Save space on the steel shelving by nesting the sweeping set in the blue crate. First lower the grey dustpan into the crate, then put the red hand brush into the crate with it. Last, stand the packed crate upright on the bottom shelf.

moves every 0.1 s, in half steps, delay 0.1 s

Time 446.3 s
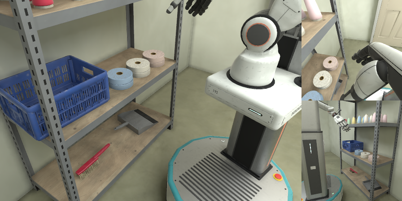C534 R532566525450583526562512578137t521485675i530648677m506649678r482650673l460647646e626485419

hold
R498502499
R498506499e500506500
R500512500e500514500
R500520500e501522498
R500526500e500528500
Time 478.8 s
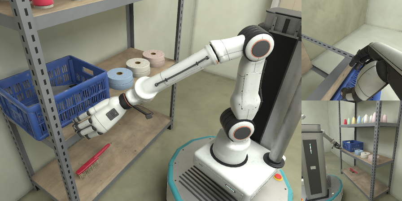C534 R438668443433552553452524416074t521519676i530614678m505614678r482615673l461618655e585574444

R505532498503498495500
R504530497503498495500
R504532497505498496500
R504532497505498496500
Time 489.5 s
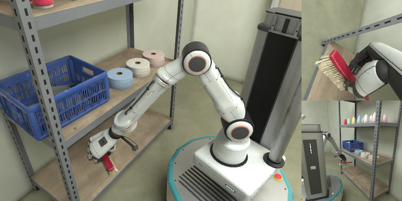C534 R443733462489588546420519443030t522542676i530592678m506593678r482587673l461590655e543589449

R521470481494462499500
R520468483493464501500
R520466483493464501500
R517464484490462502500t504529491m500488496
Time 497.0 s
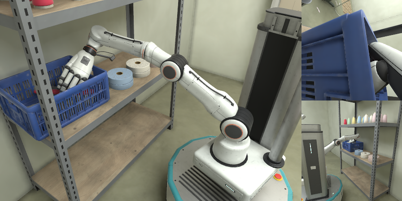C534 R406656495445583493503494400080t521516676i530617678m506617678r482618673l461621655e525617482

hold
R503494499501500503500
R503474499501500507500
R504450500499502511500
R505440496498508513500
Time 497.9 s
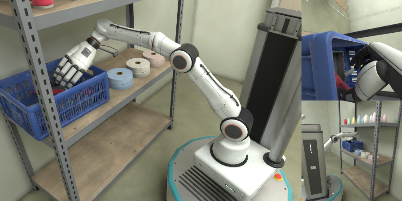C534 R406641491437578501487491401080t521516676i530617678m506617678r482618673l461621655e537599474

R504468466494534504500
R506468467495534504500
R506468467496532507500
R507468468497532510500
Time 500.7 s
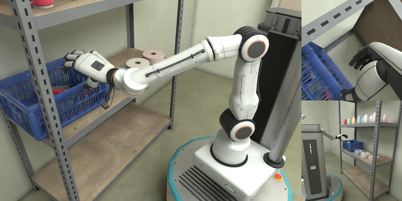C534 R424623464444561556437425519080t521516676i530617678m506617678r482618673l461621655e581575443

R497522496483512516500
R497518496485508512500
R497514496488508510500
hold
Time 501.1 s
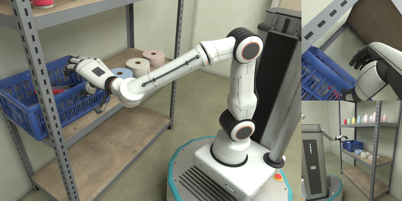C534 R423627463442562553447422533080t521516676i530617678m506617678r482618673l461621655e576575442

hold
R500498500500500500500
R500500500
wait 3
R502500501
hold
hold
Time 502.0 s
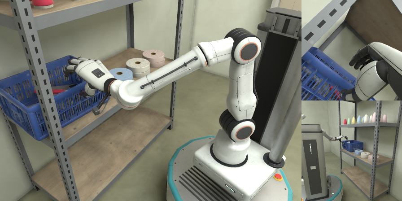C534 R423628463442561553447422533080t521516676i530617678m506617678r482618673l461621655e575576441

hold
R496510503493504505500t500506500i500494500m500494500r500494500l500493500
R493524505488506510500t500512500i500489500m500488500r500489500l500487500
R492538507495504506500t500512500i500488500m500487500r500488500l500487500
R491544509t500510500i500495500m500494500r500495500l500494500
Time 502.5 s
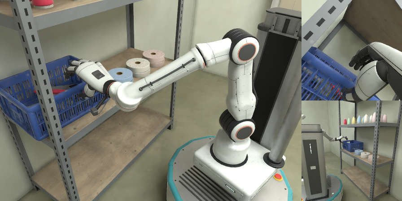C534 R422631464441562552452421539064t521524677i530609678m506608678r482610673l461611655e572576441

R492542507t500502500i500495500m500496500r500495500l500497500
R495536506t500502500
R497528505
R497522505t500511498i499494499m500496499
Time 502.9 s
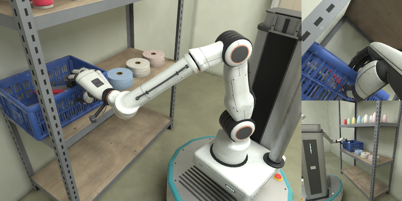C534 R420640465441561552452421538052t522529677i530602678m506602678r482603673l461606655e567578440

R499510502t500501500i500499500m500499500
Ri500501500m499501500
hold
Ri500502500m500501500
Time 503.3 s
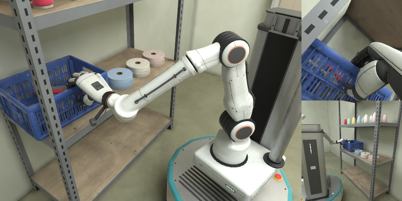C534 R420642465441561553452421538049t521532676i530601678m506602678r482603673l461607655e566578440

Rt500502500i500497500m500496500r500497500
Rt500505500i500495500m500494500r500495500
Rr500495500
Rt500504500i500495500m500494500r500495500
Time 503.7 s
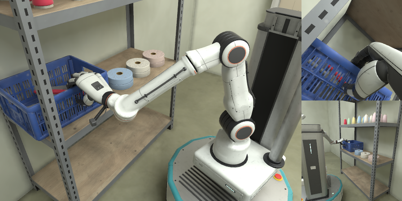C534 R420642465441561553452421538041t522535676i530597678m505597678r482598673l461607655e566578440

Rt500503500i500495500m500494500r500495500
Rt500503500i500501500m500494500r500495500
Rt500504500i500501500m500494500r500495500
Rt500504500m500494500r500495500
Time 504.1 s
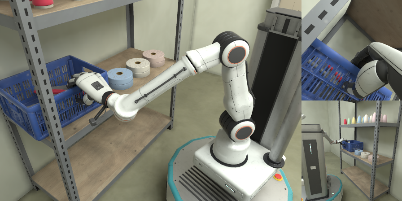C534 R420642465441561552452421538034t522539676i530597678m505590678r482593673l461607655e566578440

Rt500504500m500494500r500500499
Rt500504500m500494500r500500499
Rt499500500i500498500m500499500r500499500
Rt501512497i499492498m500497498r500498500
Rt502524492i499486496m501493496r500496499l500498500
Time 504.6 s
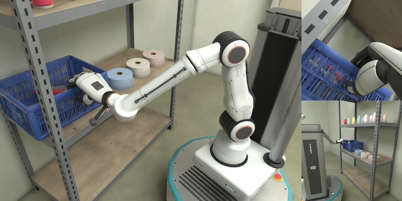C534 R420642465441562552452421538029t522541677i530597678m505585679r482593673l461607655e566578440

Rt503533488i499483495m501490495r501494498l500497500
R502500501t503530489l500496500
Rm500490496
Rl500496500
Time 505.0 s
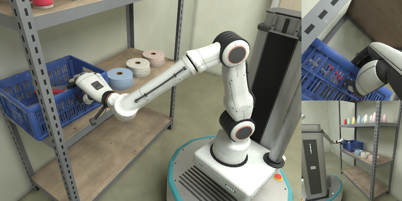C534 R420642466442562552451422539022t522546675i530592677m506584677r483591672l461606655e566578440

hold
hold
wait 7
R502498501
R507484504
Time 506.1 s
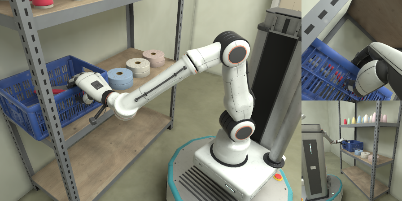C534 R420642466442563552450422539021t522546675i530592676m505584677r483591672l461605655e567578440

R512464506502502505500
R520440510504502509500t502531489m501491496r500496499l501496500
R522418509
R524416510506502510500t503533488i500486496l500497500
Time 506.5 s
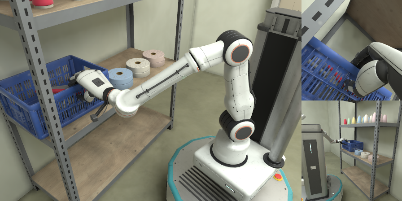C534 R422637467442564551450423539022t521543676i529591676m506582678r483590673l461604655e573576442

R521418506509502513500
R513444505
R506468501513500514500
hold
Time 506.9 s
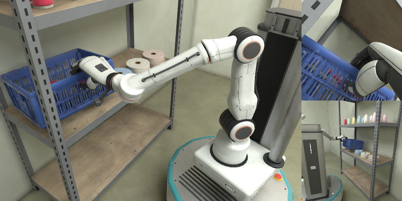C534 R425626468443565550450424541024t521542676i530591677m506582678r483589672l461603655e579575443

hold
R505484503516502517500
R506486501519502521500
R506482501515504519500
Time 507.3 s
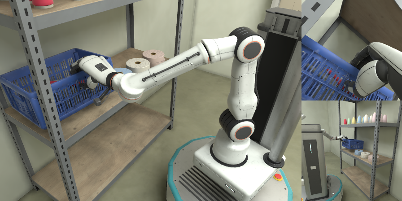C534 R425626468441563551451423540024t520541676i530591677m506582678r483589673l461603655e579575443

R507474504510508516500
R513460505507512517500
R519448507506518519500
R521436508511518514500
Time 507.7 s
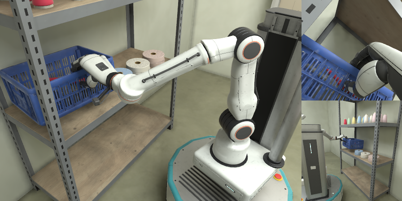C534 R427620469443562554457422546024t520541676i530591677m506582678r483590673l461603655e579575442

R520424510516518508500
R523414512517520506500
R529412513513524509500
R540420514508526511500
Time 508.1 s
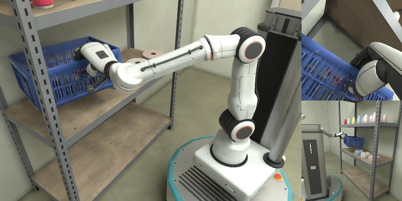C534 R431608471452563560461423550024t520541676i530590677m506582678r483590673l461603655e579575442

R554428512506528510500
R571438502508528511500
R585454487512524511500
R591472472516516508500
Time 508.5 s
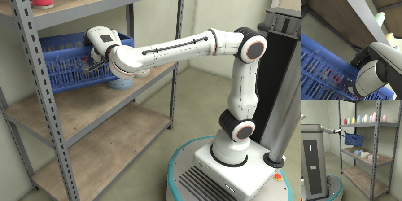C534 R445596473464567565472426561024t520541676i530591677m506582678r483589673l461603655e583575442

R588486460517508506500
R582496450
R577502441515496505500
R573508436515490505500
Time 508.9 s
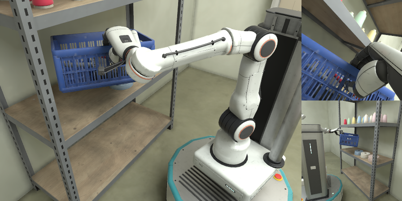C534 R466596462467567567476425562025t520541676i530591677m506582678r483589672l461602655e594574446

R569510434517488506500
R569514432518486505500
R567518431518486505500
R563522433516486504500
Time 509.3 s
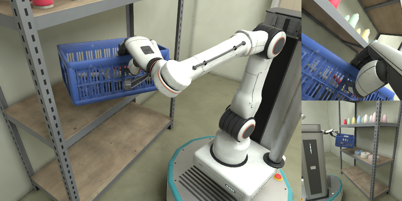C534 R479600449461566564471425559025t520541676i530591677m506582678r483589672l461602655e602575453

R561526433515484505500
R560530432515484505500
R558532435517484506500
R555536436517484506500
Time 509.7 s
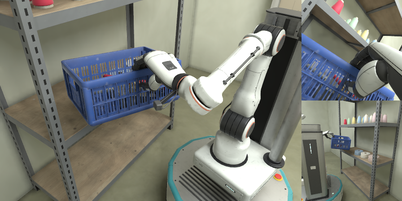C534 R493608434455566560465425556025t520541676i530591677m506582678r483589672l461602655e604576460

R555542436517486506500
R549550440517488506500
R543558443516490508500
R533566449514494507500
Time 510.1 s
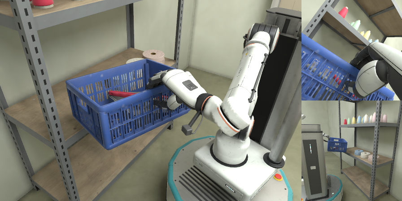C534 R505620421449566556459425552025t520541676i530591677m506582678r483589672l461602655e599576460

R523576455
R514584460
R507588465
R502588470
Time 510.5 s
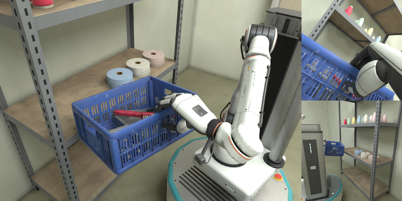C534 R511638411449566555458425552025t520541676i530591677m506582678r483589672l461602655e593574448

R500588473
R501590476513502509500
R501588480
R500590487514502507500
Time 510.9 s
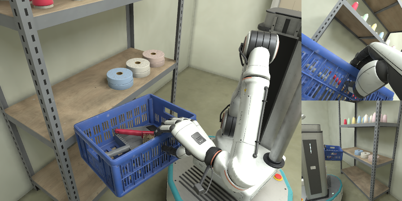C534 R511659405449566556459425552025t520541676i530591677m506582678r483589673l461603655e586576429

R497590492514504507500
R492588503513504509500
R486584518512506508500
R476572535512508508500
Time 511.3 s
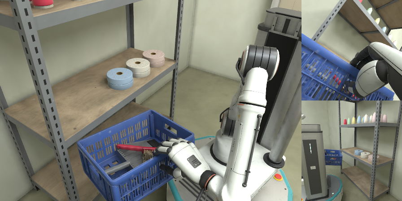C534 R508683405452566557460425553025t520541676i530591677m506582678r483589673l461603655e579582411

R465562547513508509500
R457552559515508510500
R453542566515506510500
R454534568516506508500
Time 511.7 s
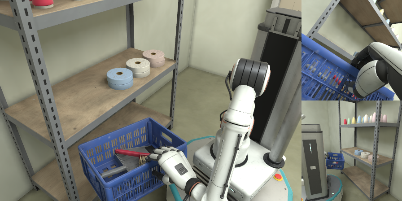C534 R500696416455567559463425555025t520541676i530591677m506582678r483589673l461602655e568587404

R452532572515506510500
R452530572515506510500
R454528573515506510500
R452526572517506511500
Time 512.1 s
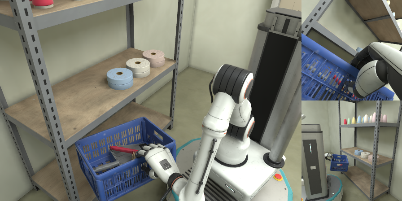C534 R489706431458567561465426557025t520541676i530591677m506582678r483589673l461602655e556592405

R452526572517506511500
R450526571
R450526571517504511500
R450524571517506511500
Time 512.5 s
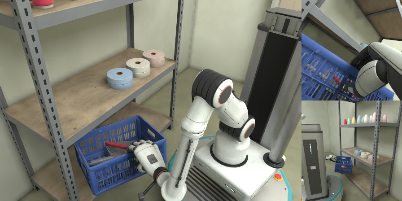C534 R478716447460567562467426558025t520541676i530591677m506582678r483589673l461602655e542599409

R448524572
R445524568
R443524567518502509500
R439524563
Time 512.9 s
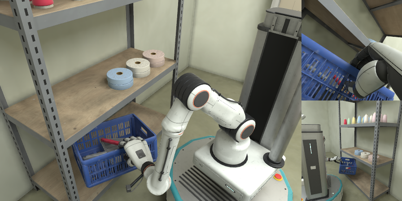C534 R466725463461567563468426559025t520541676i530591677m506582678r483589672l461602655e528607417

R436524559517500511500
R432522553517496511500
R427524546517492511500
R422524539519488512500
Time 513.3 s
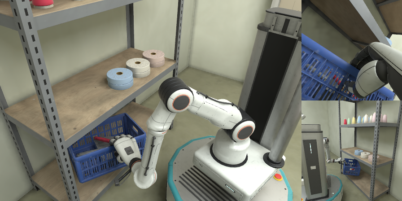C534 R451735475461568562466426559025t520541676i530591677m506582678r483589672l461602655e518617426

R421524527518482514500
R424522517516476513500
R431518507516474513500
R450524501518478514500
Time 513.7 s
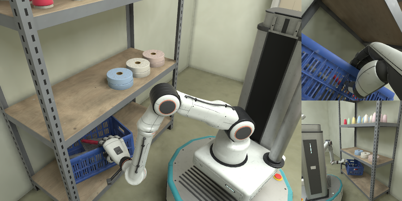C534 R435745481452567556459426553025t520540676i530591677m506582678r483589672l461602655e511627435

R476536499522490518500
R494544499525498522500
R500540500524502523500
R500530500520502522500
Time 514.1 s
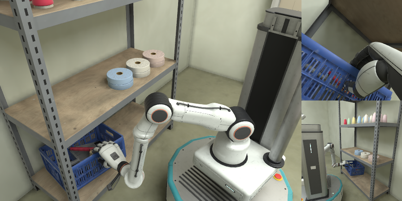C534 R430758481445563555457422546025t520540676i530590677m506582678r482591673l461602655e506644436

R496524498523502521500
R498522499520502519500
R501516498517500515500
R501506498
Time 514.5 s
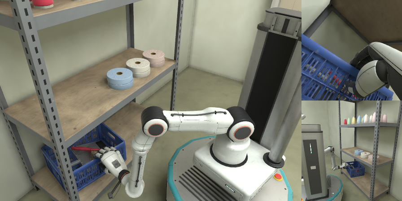C534 R430765481443556560463417542025t520540676i530590677m506582678r482590673l461602655e504656434

R500500500512498511500
hold
hold
R503490499511500510500
hold
